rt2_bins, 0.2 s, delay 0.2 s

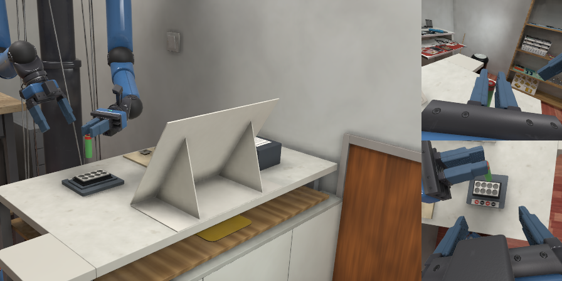R 512 -32 174, 39 37 -84, 69 -73 0, 94. L 589 50 167, 74 -66 -9, -66 -75 0, 17. Base. Camera 1901 -62 562, -90 32 -31, 33 94 4

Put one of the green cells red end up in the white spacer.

0 128 128 128 128 128 128 0 128 128 109 128 128 128 255 128 128 128
